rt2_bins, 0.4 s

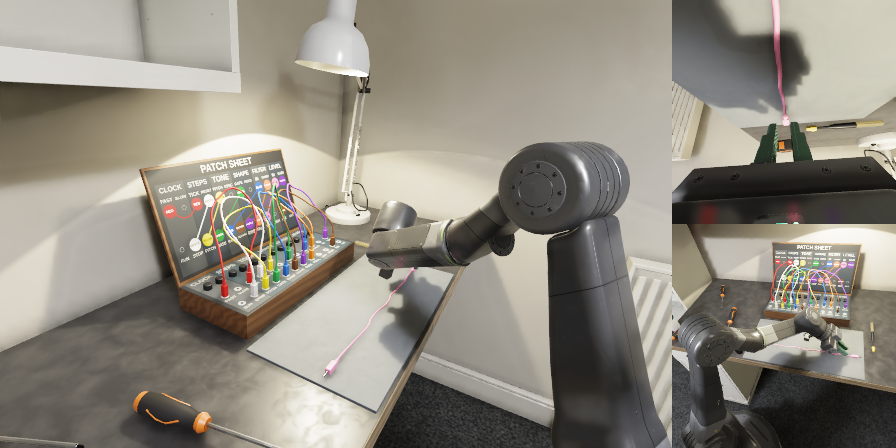R 656 -208 787, 33 -63 -70, 89 46 0, 17. Camera 66 427 1183, 78 -52 -33, -54 -84 5

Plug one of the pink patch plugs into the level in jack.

0 141 107 117 127 126 125 209
